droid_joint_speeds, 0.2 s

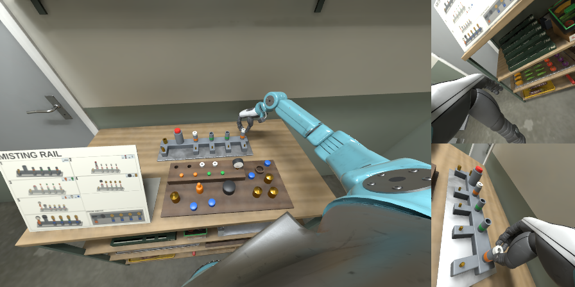R joints 37 53 -21 73 69 -62 -21, 545 -457 958, 0 2 -100, 95 30 0, 14, tips 15 32 125, 24 61 126, 7 60 126. L joints -58 34 11 111 23 -15 13, 150 400 754, 0 0 -100, -100 0 0, 96, tips 15 12 123, 21 -106 124, 4 -106 125. Torso joints 382. Base. Head -30 46. Camera 115 -40 1440, 61 -35 -71, -50 -87 0

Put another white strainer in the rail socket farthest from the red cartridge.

[-0.01, -0.01, 0.00, -0.02, 0.00, 0.02, -0.02, 1.00, 0.000, 0.000, 0.000, 0.000, 0.000, 0.000, 0.000, 0.000, 0.000, 0.00, 0.00, 0.00, 0.00, 0.00, 0.00, 0.00, 0.00, 0.000, 0.000, 0.000, 0.000, 0.000, 0.000, 0.000, 0.000, 0.000, 0.000, 0.000, 0.000, 0.00, 0.00, 0.00]
